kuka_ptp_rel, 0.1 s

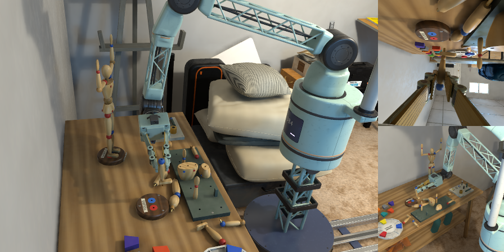R joints 12 70 101 80 81 13, 778 176 154, 7 98 -19, -99 8 7, 21. Torso joints 229. Camera 1000 1130 889, -27 -82 -50, -96 28 7

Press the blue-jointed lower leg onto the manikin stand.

PTP_REL {A1 -0.40, A2 0.93, A3 -1.90, A4 -0.33, A5 -0.01, A6 -0.07}
GRIP(0.6)
